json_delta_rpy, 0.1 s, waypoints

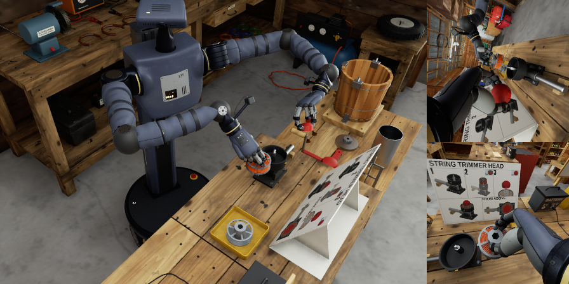R 570 87 1039, 7 50 -86, 99 -14 0, 31, tips 15 20 124, 23 64 125, 5 67 125, -10 43 56, -22 42 51. L 536 337 1051, 52 -25 -82, 13 97 -21, 44, tips 15 -16 124, 23 -75 125, 6 -75 125, -10 -43 56, -22 -42 51. Base. Camera 1269 -580 1971, -61 41 -67, 54 84 3

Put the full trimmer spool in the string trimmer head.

{"right": {"position": {"x": -14.4, "y": 43.9, "z": 22.4}, "rotation": {"roll": 0.0, "pitch": 0.1, "yaw": -6.2}, "grip": 0.17, "thumb": {"thumb_x": 3.2, "thumb_y": 31.1, "thumb_z": -9.2}, "index": {"index_x": -1.3, "index_y": -15.7, "index_z": -5.2}, "middle": {"middle_x": -0.3, "middle_y": -15.4, "middle_z": -5.9}, "ring": {"ring_x": -0.3, "ring_y": 0.1, "ring_z": 0.0}, "little": {"little_x": 0.5, "little_y": -0.5, "little_z": 0.8}}, "left": {"position": {"x": -0.6, "y": 0.6, "z": 0.0}, "grip": 0.31, "thumb": {"thumb_x": 2.9, "thumb_y": -27.1, "thumb_z": -6.1}, "index": {"index_x": -0.9, "index_y": 14.0, "index_z": -3.2}, "middle": {"middle_x": 0.1, "middle_y": 12.7, "middle_z": -4.0}, "ring": {"ring_x": -0.2, "ring_y": 0.2, "ring_z": -0.1}, "little": {"little_x": 0.7, "little_y": 1.0, "little_z": 0.7}}}
